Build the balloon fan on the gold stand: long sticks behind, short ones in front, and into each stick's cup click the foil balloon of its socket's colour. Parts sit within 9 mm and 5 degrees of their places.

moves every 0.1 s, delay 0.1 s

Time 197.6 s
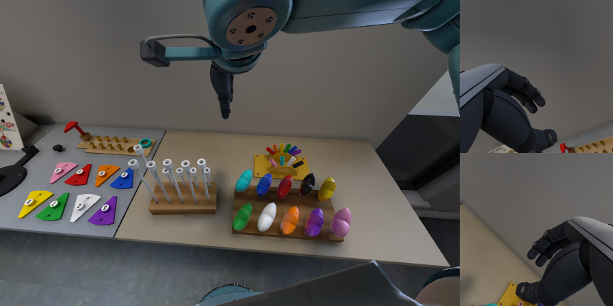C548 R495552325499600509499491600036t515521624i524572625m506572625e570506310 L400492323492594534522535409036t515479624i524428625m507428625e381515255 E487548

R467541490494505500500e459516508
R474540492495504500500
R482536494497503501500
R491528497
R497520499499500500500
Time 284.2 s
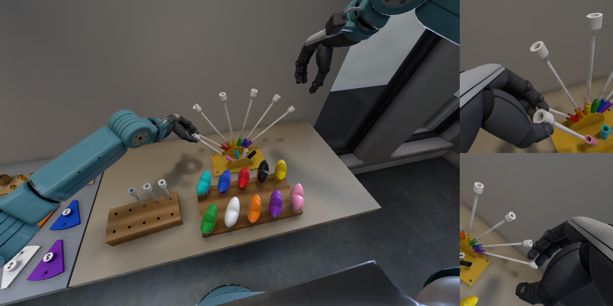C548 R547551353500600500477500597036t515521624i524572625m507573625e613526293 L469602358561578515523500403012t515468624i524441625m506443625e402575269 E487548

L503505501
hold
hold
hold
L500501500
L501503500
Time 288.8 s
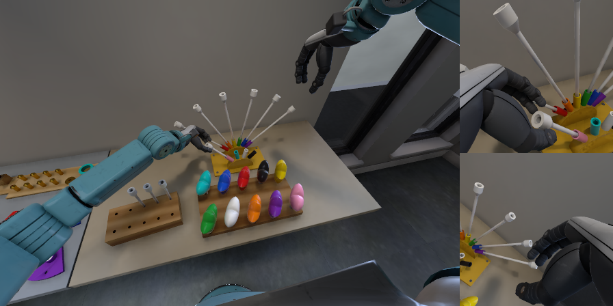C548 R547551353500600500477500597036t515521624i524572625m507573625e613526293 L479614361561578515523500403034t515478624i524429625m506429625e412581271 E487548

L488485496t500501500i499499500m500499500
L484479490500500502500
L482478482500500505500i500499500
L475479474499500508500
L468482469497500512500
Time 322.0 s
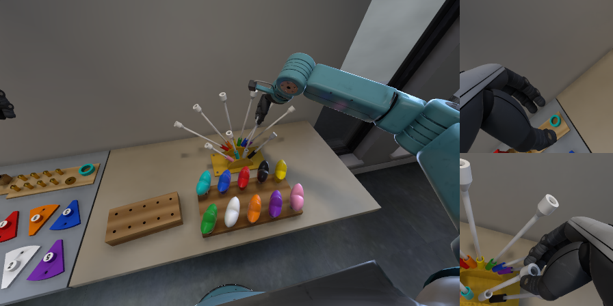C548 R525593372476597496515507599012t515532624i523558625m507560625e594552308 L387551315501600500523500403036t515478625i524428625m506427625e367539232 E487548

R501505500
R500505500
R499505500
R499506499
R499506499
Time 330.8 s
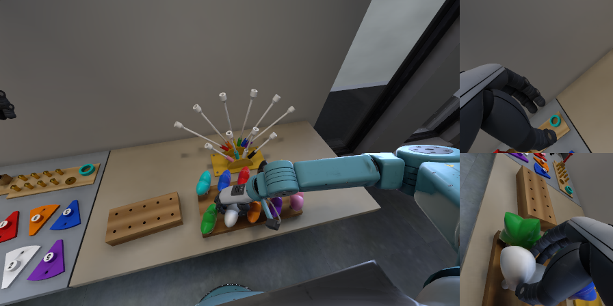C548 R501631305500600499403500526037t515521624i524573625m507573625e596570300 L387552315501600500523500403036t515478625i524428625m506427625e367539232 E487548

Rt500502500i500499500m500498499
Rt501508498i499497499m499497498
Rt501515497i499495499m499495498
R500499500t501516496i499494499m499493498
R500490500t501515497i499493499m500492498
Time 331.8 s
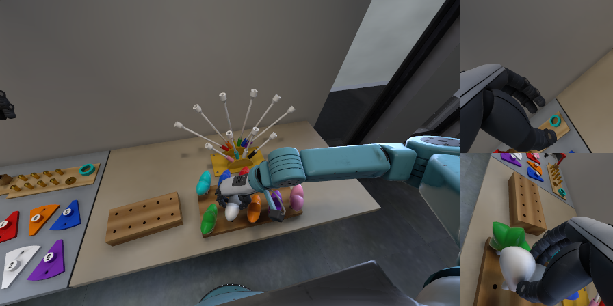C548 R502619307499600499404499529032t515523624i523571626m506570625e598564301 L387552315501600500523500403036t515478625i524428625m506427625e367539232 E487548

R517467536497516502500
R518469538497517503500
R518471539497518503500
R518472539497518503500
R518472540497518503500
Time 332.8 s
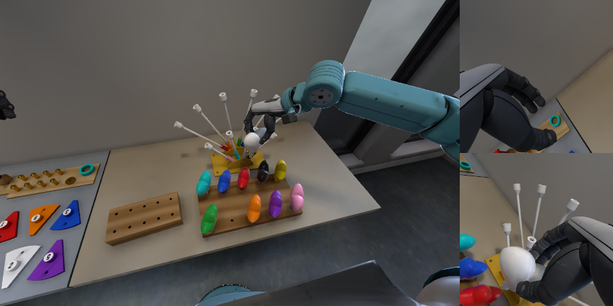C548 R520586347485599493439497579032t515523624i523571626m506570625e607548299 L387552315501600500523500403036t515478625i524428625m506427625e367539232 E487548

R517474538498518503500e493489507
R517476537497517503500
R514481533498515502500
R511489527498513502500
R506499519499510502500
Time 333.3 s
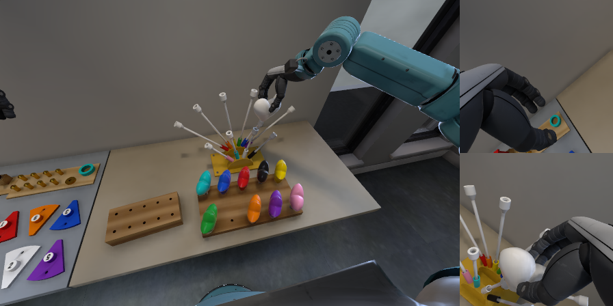C548 R528573367478597493467499594032t514523624i524570625m507570625e603543303 L387551315500600501523500403036t515478625i524428625m506427625e367539232 E487548

R502507512500506501500
R498514505500503500500
R497515501
R498510500
hold
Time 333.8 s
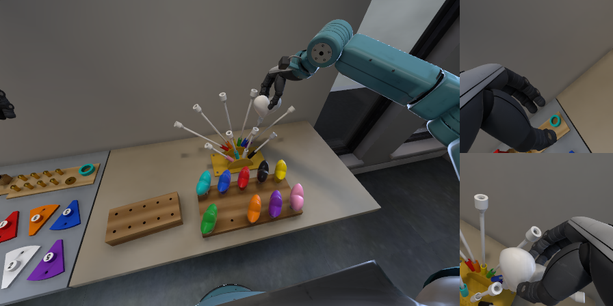C548 R529577373476597494477500597032t514523624i524570625m507570625e601544305 L387551315501600500523500403036t515478625i524428625m506427625e367539232 E487548

hold
hold
R499501499
R499503499499501502500
R499505499498502502500t502516496
R499505500498502502500
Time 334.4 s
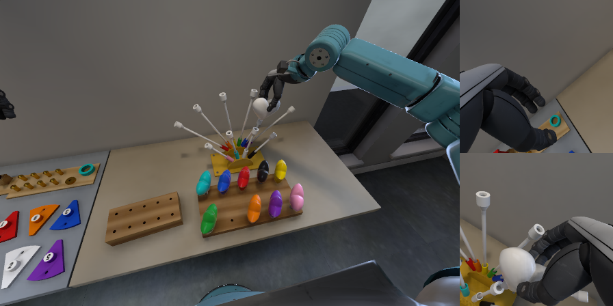C548 R529578372475597494478500598032t514523624i524570625m507570625e601545304 L387551315501600500523500403036t515478625i524428625m506427625e367539232 E487548

R498506500
R498506499
R499506499
R499505500
R499505500
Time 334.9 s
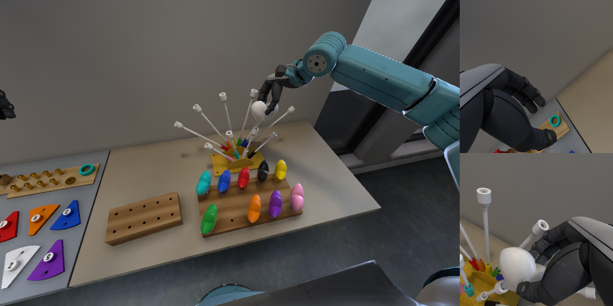C548 R528581372473596493479502598032t515523624i524570625m507570625e601546304 L387551315501600500523500403036t515478625i524428625m506427625e367539232 E487548

R498506500
R498506500
R499506499
R499507499
R498508499
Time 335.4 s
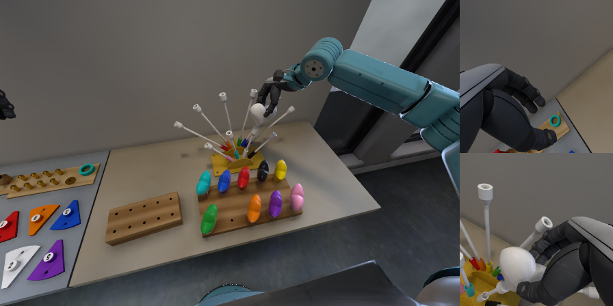C548 R527583372473596493480501598032t515523624i524570625m507570625e601548304 L387551315501600501523500403036t515478625i524428625m506427625e367539233 E487548

hold
R499508499
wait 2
R499509499
R498511499
R498513499
R498513499
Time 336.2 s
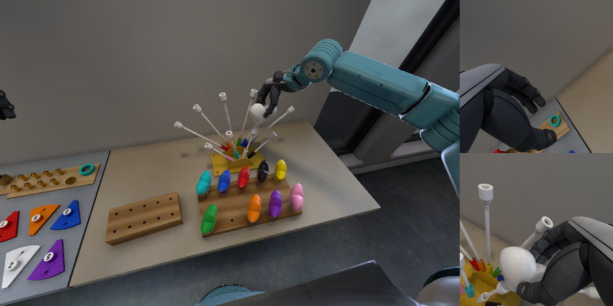C548 R527584372472596494480501598032t515522624i524570625m507570625e601548305 L387551315501600501523500403036t515478625i524428625m506427625e367539233 E487548

R498513499
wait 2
R498514498t502521495i498491498m499490497
R497516498t502522495i498490498m499489497
R497517499
R498517499
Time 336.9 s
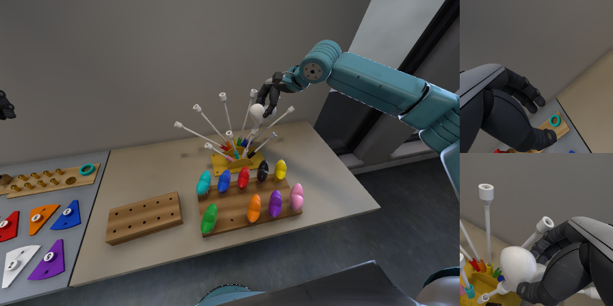C548 R527584373472596494480500598032t515523624i523570625m506570625e600548305 L386551315501600501523500403036t515478625i524428625m506427625e367539233 E487548

hold
R498517498
hold
R498515499
R500508499
R501502499t501515497i500493499m500493498
R501502499t500503500i500498500m500498500
R500502500t500499500i500501500m500501500e501496500
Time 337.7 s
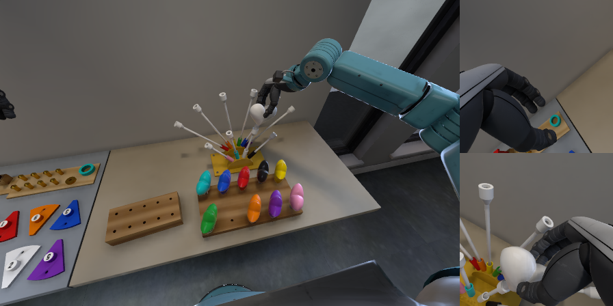C548 R527584372473596493480502598032t515523624i523570625m506570625e601548305 L387551315501600500523500403036t515478625i524428625m506427625e367539232 E487548

Rt500499500i500502500m500502500
Rt500499500i500502500m500502500
Rt500498500i500503500m500502500
Rt500493500i500507500m500508500
Rt500492500i500507500
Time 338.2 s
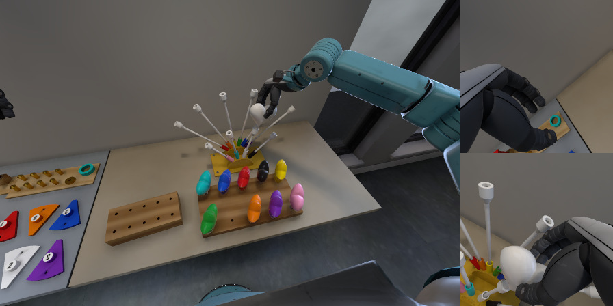C548 R527584372473596493480502598038t515520624i524573625m506572625e601547304 L387551315501600501523500403036t515478625i524428625m506427625e367539232 E487548

Rt500495500
hold
R501497500
R503488500
R505480500500499500500
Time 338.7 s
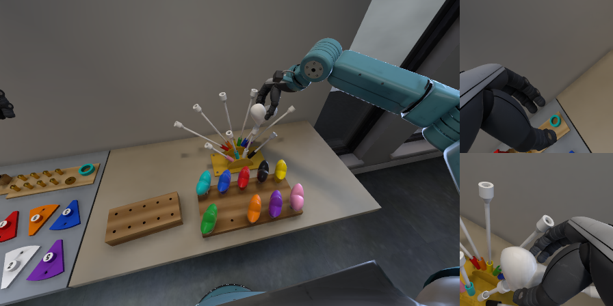C548 R527584372473596493479502598051t514513624i524580625m506580625e601547304 L387551315501600500523500403036t515478625i524428625m506427625e367539232 E487548

R507475499500498499500
R509475496501497499500
R510480489503493499500
R510487482504488498500t501501500
R509495477504485498500
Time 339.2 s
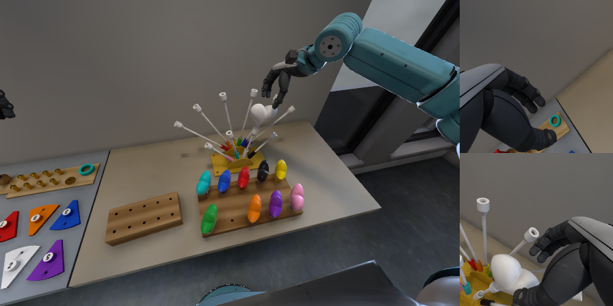C548 R531572370475597493474500596051t514513624i524580625m506580625e604542302 L387551315501600500523500403036t515478625i524428625m506427625e367539232 E487548

R507502475504483497500
R505508476504483497500
R503514477503483497500
R502519479503482497500
R501522481503482497500
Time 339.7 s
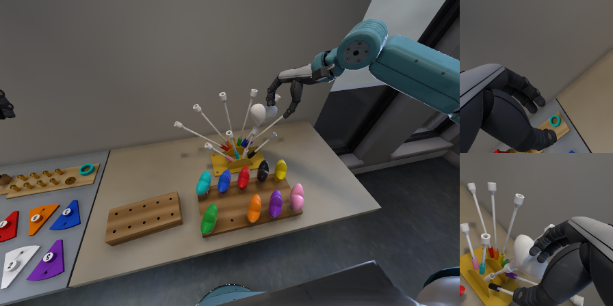C548 R535574357482598494446495584050t515514624i524580625m506580625e612543295 L387551315501600500523500403036t515478625i524428625m506427625e367539232 E487548

R499525483503483497500
R497527485503483496500
R496528488503482496500
R495529490503482496500e498506501
R493531492503483496500e495507504
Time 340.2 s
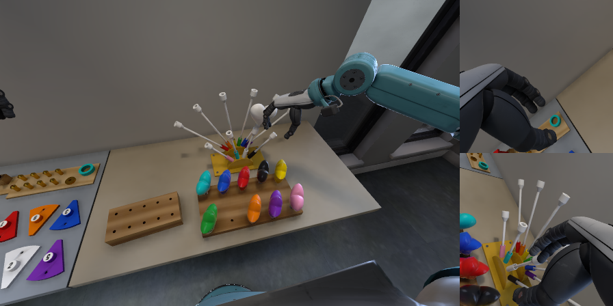C548 R535587348490599496421495561050t515514624i524580625m506580625e615548292 L387551315501600500523500403036t515478625i524428625m506427625e367539232 E487548

R492532493502483496500e493510506
R492535495502483496500e491513507
R493537496502484496500e490513507
R495537497502487497500
R496534497502491498500
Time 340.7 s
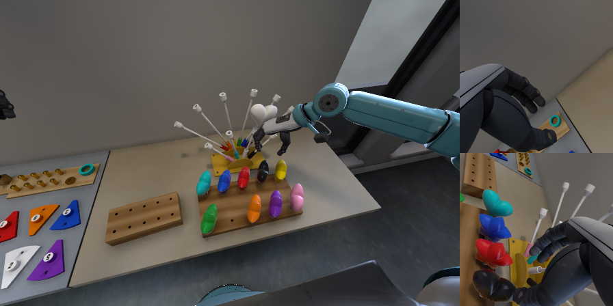C548 R531606345498600499406499534050t515514624i524580625m506580625e611553295 L387551315501600500523500403036t515478625i524428625m506427625e367539232 E487548

R498526499
R499517500500499500500
R500508500
hold
R500500500
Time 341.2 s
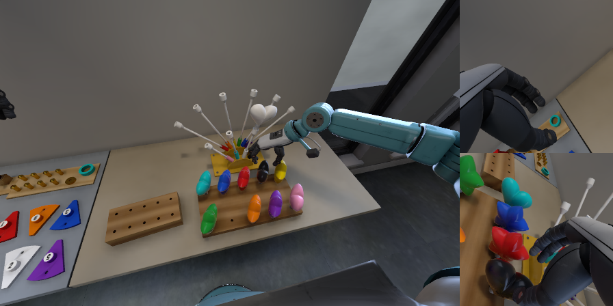C548 R530618345500600500403500526050t515514624i524580625m506580625e608558296 L387552315501600500523500403036t515478625i524428625m506427625e367539232 E487548

hold
R500503500
R500510500
R500518499
R500523499
R500524500
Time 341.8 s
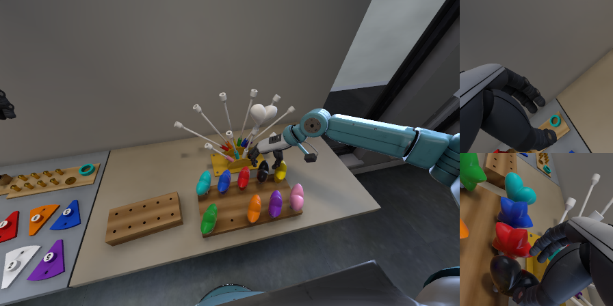C548 R530623344500600500403500526050t515514624i524580625m506580625e608560296 L387552315501600500523500403036t515478625i524428625m506427625e367539232 E487548

R500520500
R500515500
R500508500
hold
hold
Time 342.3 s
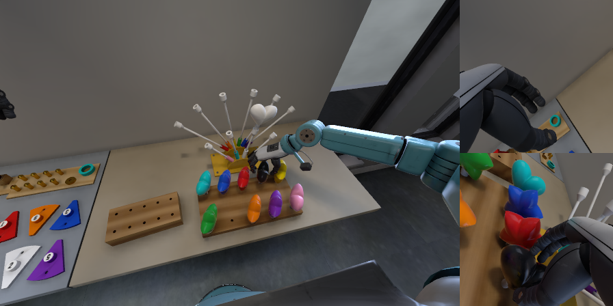C548 R530631344500600500403500526050t515514624i524580625m506580625e606564296 L387552315501600500523500403036t515478625i524428625m506427625e367539232 E487548

Rt500504500i500496500m500496500
Rt500505500i500495500m500495500
Rt500505500i500495500
Rt500504500i500495500m500495500
Rt500504500i500495500m500495500
Rt500504500i500495500m500495500
Rt500504500i500495500m500495500
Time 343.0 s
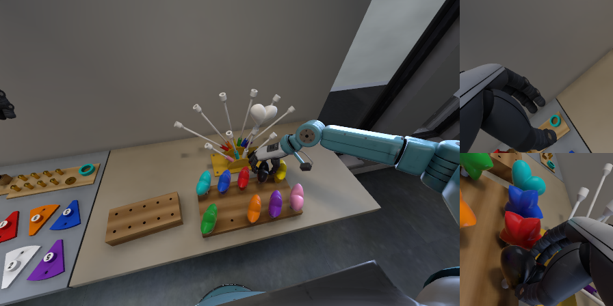C548 R530631344500600500403500526037t515520624i524573626m506573625e606564296 L387552315501600500523500403036t515478625i524428625m506427625e367539232 E487548

Rt500501500i500499500m501500500
Rt500507499i500497499m500498499
Rt501514497i499494498m500495498
R500497500t501517496i499492498m500493497
R500488500m500493498
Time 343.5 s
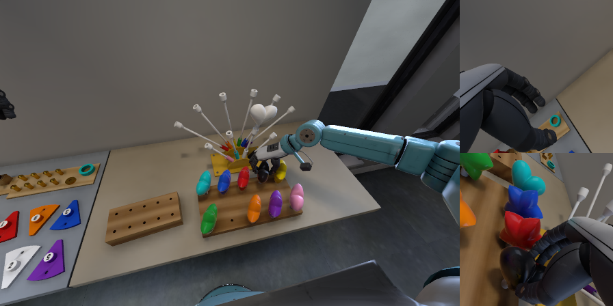C548 R530631344500600500403500526034t515521624i524571625m506570625e606564296 L387552315501600500523500403036t515478625i524428625m506427625e367539232 E487548

R501477501500501500500i499491499m500492498
R503469502499503502500i499491498
R506465503497505504500e510484497
R511467504495509506500
R515470507493512508500
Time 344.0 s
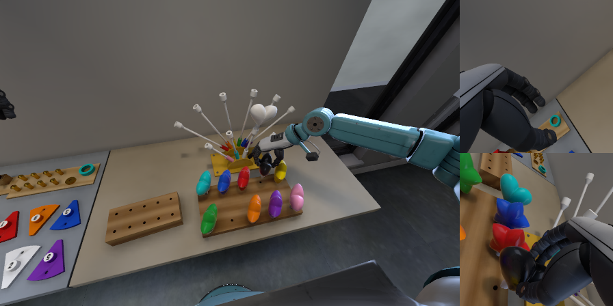C548 R531618345497600498405498530033t515522624i524570625m507570625e609559295 L387552315501600500523500403036t515478625i524428625m506427625e367539232 E487548

R517475508493513509500
R519478508493514509500
R521480509492514509500
R521481510492514509500
R522484511493514509500
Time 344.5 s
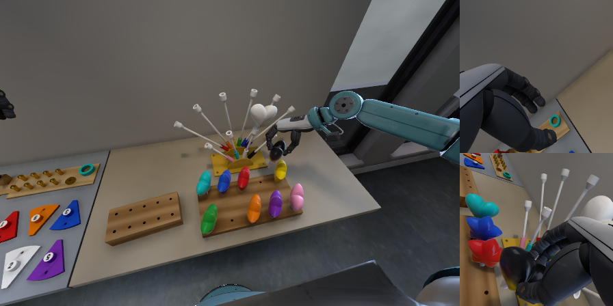C548 R540605349480597488416489553033t515522624i524570625m507570625e616553289 L387551315501600501523500403036t515478625i524428625m506427625e367539232 E487548

R523485514493515509500
R523486517492515508500t502516497m499493498
R522487520491515507500
R520488524491515506500
R519488526492515506500
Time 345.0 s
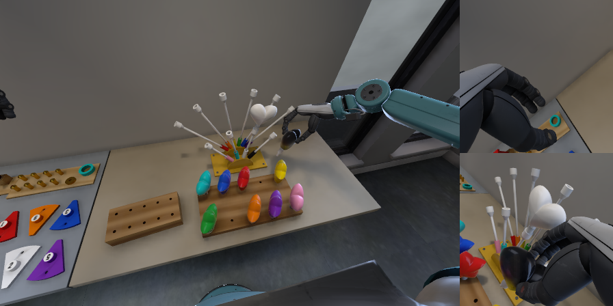C548 R551596357461590482436487575033t515522624i524570625m506569625e619551285 L387551315501600500523500403036t515478625i524428625m506427625e367539232 E487548

R518489527492515506500
R517489528492514506500
R516490528492514506500
R515491527492514506500e491496512
R511495524492513505500
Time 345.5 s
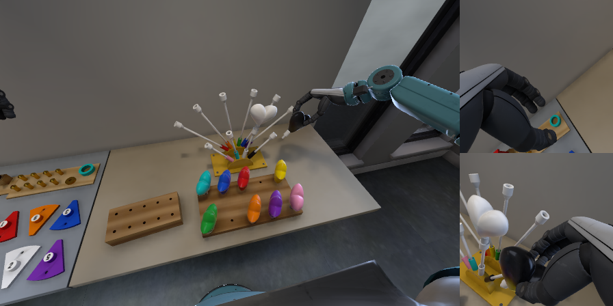C548 R560590371446582481460494591033t515522624i524570625m506569625e616551290 L387551315501600500523500403036t515478625i524428625m506427625e367539232 E487548

R506499519494511504500
R500506512496508503500
R494510507497505502500
R491513502499503501500
R491511499
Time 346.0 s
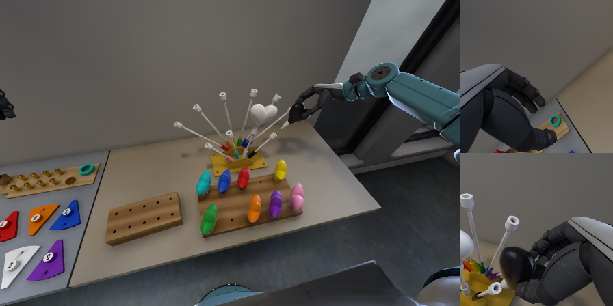C548 R562590380437575483476502597033t515522624i524570625m506569625e611552295 L387551315501600500523500403036t515478625i524428625m506427625e367539232 E487548

R495507498
hold
hold
hold
R499501500
R497503500500499499500
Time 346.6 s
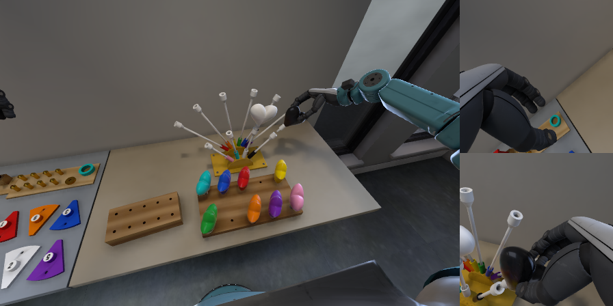C548 R560593380436575484478502597033t515522624i524570625m506569625e611553294 L387551315501600500523500403036t515478625i524428625m506427625e367539232 E487548

R496504500
R497504500499499499500
R497505499
R496505499
R496505499
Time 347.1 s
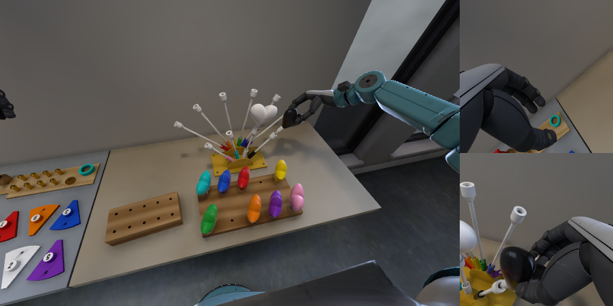C548 R558596380437576482476503597033t515522624i524570625m506569625e610553295 L387551315501600500523500403036t515478625i524428625m506427625e367539232 E487548

R496504499
R496504499
R496505499
R497505499
R497504499
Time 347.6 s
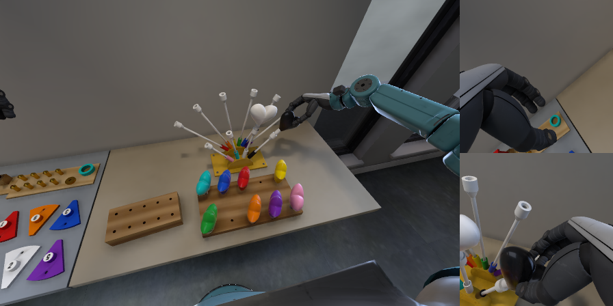C548 R556598379438576482476503597033t515522624i524570625m506569625e610554295 L387551315501600500523500403036t515478625i524428625m506427625e367539232 E487548

R496504499
hold
R497504499
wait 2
Rt501518496
R495505499t502523494i499490498m500491497
R494507498i499489498m500490497
